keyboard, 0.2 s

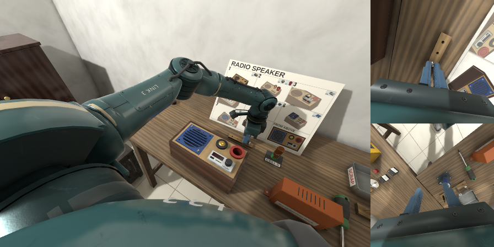R 531 257 -102, 0 100 1, -52 -1 85, 49. L 267 494 394, 0 100 0, 41 0 91, 8. Base. Head 37 45. Camera 1320, 0 71 71, 100 0 0

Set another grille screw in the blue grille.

L> a10 r31 s2 q5 x7
